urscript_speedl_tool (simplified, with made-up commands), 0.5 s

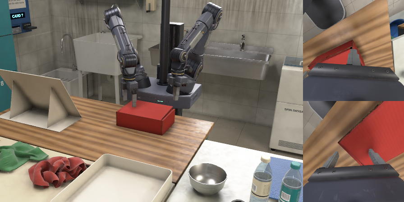R -108 651 1660, 0 100 0, 51 0 -86, 96. L 136 610 1616, -4 100 -8, 57 -4 -82, 0. Base. Camera 751, 1 36 93, 100 -2 0

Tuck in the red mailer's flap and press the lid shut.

right: speedl(in_tool([0.002, -0.001, 0.024, 0.00, 0.00, 0.00]), a=5)
right: rq_move(33)
left: speedl(in_tool([-0.013, 0.057, -0.001, 0.06, 0.08, 0.57]), a=5)
left: rq_move(255)
set_base([0.000, 0.000, 0.000])
